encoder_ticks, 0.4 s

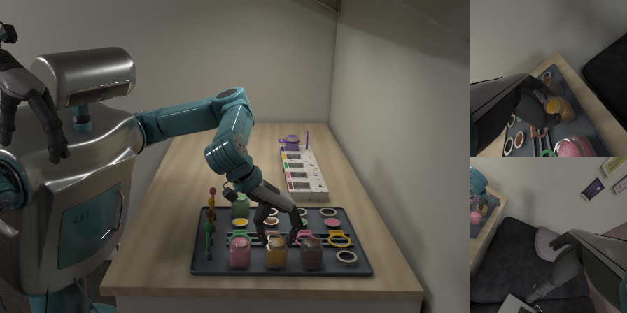R joints 169 60 -78 100 105 -115 45, 445 -314 360, 0 0 -100, 100 0 0, 96, tips 15 -12 123, 21 106 124, 4 106 125. L joints 133 11 -103 83 74 -93 105, 670 66 65, 0 0 -100, -82 -57 0, 35, tips 16 -23 124, 24 -73 125, 6 -73 125. Torso joints 55. Base. Camera 984 -692 566, -45 82 -36, 88 48 0
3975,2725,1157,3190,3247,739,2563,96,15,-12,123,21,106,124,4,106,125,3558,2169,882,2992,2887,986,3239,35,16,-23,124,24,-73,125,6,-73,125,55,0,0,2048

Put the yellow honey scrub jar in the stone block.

3976,2725,1158,3189,3248,738,2562,96,15,-12,123,21,106,124,4,106,125,3566,2169,881,2990,2893,986,3236,19,16,-36,122,23,-65,123,6,-65,123,55,0,0,2048
